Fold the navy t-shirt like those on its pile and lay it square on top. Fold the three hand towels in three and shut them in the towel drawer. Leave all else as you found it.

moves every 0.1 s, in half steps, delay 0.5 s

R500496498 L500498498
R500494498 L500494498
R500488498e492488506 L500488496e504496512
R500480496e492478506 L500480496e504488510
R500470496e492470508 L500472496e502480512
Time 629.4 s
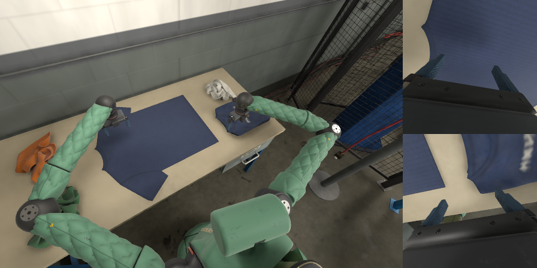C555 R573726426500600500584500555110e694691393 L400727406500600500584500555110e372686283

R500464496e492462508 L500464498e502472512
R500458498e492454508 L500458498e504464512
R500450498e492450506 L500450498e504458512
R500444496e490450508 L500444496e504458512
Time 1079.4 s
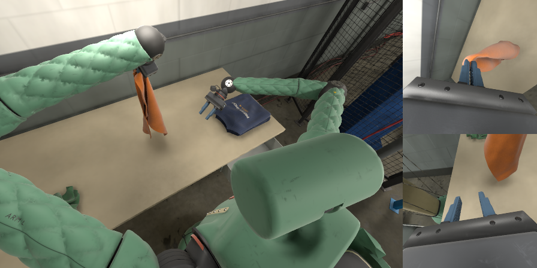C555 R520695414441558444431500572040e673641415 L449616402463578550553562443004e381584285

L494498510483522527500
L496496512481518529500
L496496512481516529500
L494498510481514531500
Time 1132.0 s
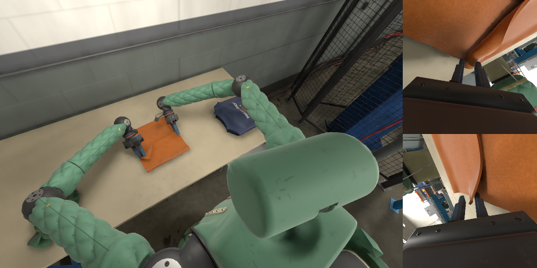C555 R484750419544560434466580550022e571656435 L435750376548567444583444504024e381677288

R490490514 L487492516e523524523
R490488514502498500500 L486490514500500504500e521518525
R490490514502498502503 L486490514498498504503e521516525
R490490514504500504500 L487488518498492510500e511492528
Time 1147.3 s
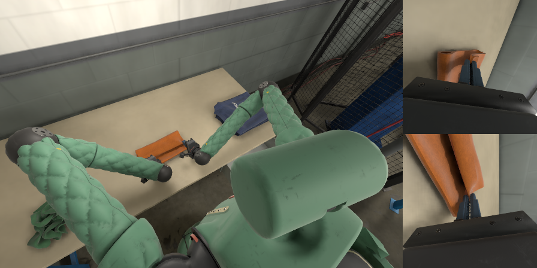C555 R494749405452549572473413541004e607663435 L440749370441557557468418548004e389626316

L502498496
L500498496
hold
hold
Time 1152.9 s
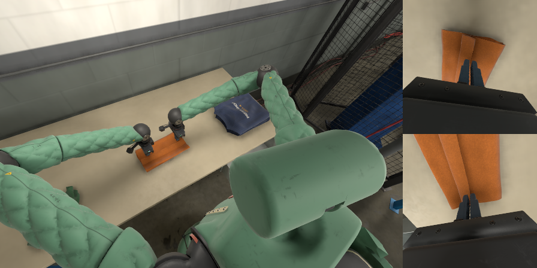C555 R484742405500600501444499583004e597642439 L444742377499600501444499583005e376621294

L502502496
hold
hold
R502498496 L502498496
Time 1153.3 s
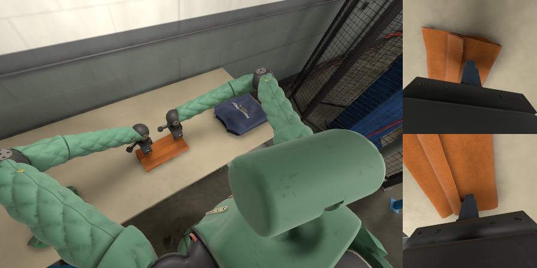C555 R481751410500600500444500583000e594646438 L440751383500600499445501583000e378626298

R506496492 L504498492
R508496488 L508496488
R511496484 L511496484502500498500
R515492477 L513492480
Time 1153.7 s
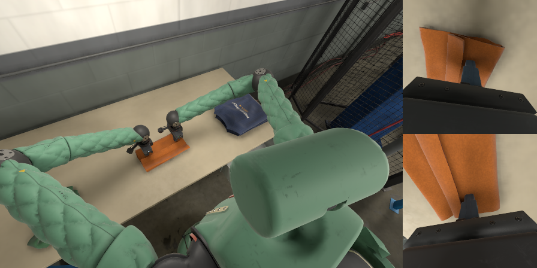C555 R481753410500600500444500583000e593647438 L440752382500600500444500583000e378627298

R517488473498500500500 L515488473
R517484471 L519484473
R519484471 L519484471
R519486469 L521486469
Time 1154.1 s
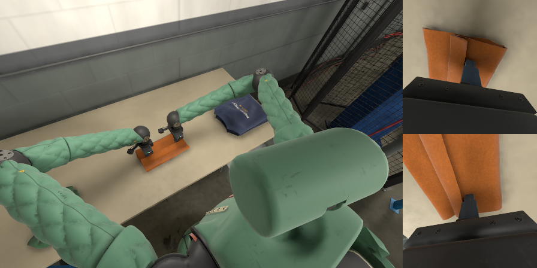C555 R482752408500600500444500583000e594647438 L441752381500600500444500583000e377627297

R519490469 L519492469e500500500
R521494467 L521496467
R521498469 L521498467
R521498469502500502500 L519498469500500502500
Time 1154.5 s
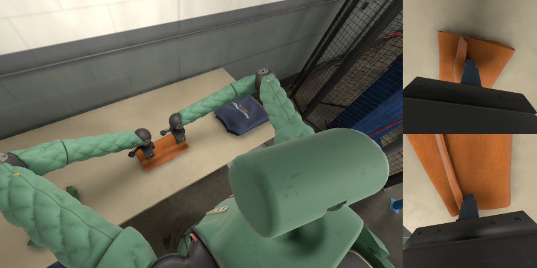C555 R485750403500600499444500583000e597647438 L445750376501600501445500583000e376626295

R515492475504500502500e500496502 L517492475504500504500
R513486480504500504500 L513486482
R508482486506500504500 L510482486504500502500
R506484490 L506484492504500502500
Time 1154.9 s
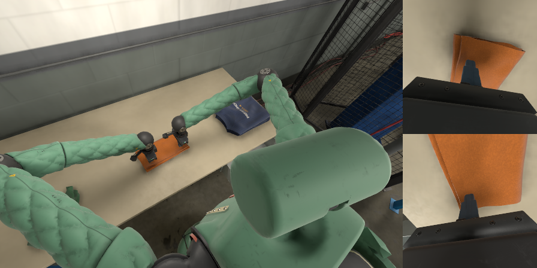C555 R490749397500600499444500583000e599646438 L449749369501600501445500583000e375625293

R504488494502500500500 L504488494504500502500e502494504
hold
L500496498
hold
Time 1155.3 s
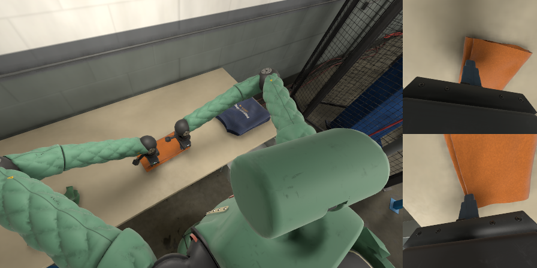C555 R493747392498600502444497583000e601646438 L452747365499600503444497583000e375625292

hold
R498484500504500502525 L498484500502500502525
R496470502506500504540 L496470502504500504540
R496466504506500504540 L496466504504500506540
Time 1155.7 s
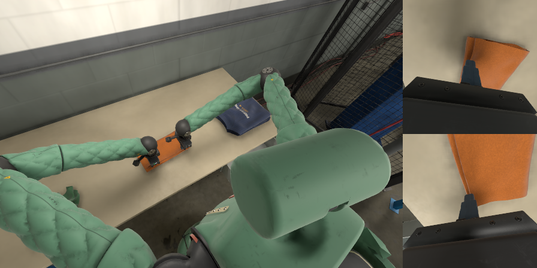C555 R493746392497600504444495583000e601645438 L453746364498600505444495583000e374623291

R498468504506500504531 L498468502504500506533
R498478502 L498478502
hold
hold
